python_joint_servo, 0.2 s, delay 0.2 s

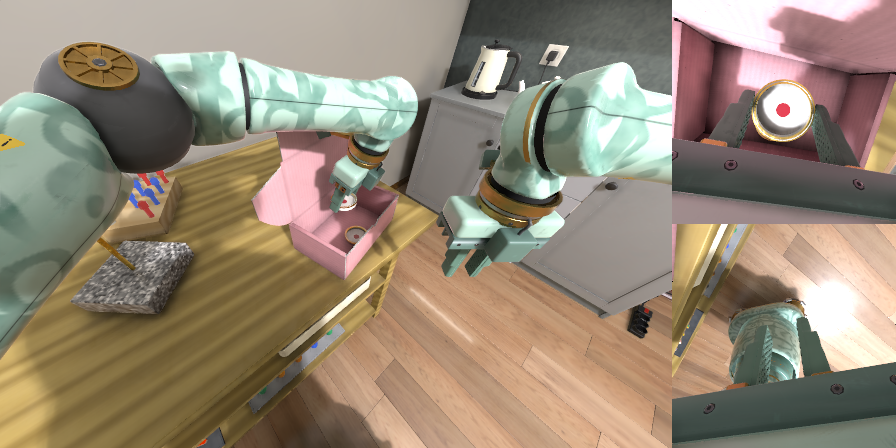R joints 119 51 -87 131 142 -115 118, 411 -189 140, 0 1 -100, 1 -100 -1, 26. L joints 125 -8 -113 62 134 -104 152, 608 -18 112, 20 26 -95, 80 -59 1, 57. Torso joints 176. Base. Head 0 46. Camera 224 0 428, 69 0 -72, 0 -100 0
right.servo_j([2.072, 0.899, -1.516, 2.287, 2.482, -2.012, 2.063])
right.gripper.move(0.026)
left.servo_j([2.180, -0.142, -1.967, 1.081, 2.340, -1.818, 2.652])
left.gripper.move(0.057)
torso.move(0.176)
base.move(0.000, 0.000, 0.000)
head.move(0.000, 0.803)

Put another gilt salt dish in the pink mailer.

right.servo_j([2.073, 0.900, -1.516, 2.289, 2.482, -2.012, 2.063])
left.servo_j([2.082, -0.114, -1.998, 1.074, 2.221, -1.731, 2.609])
left.gripper.move(0.052)
head.move(-0.002, 0.804)
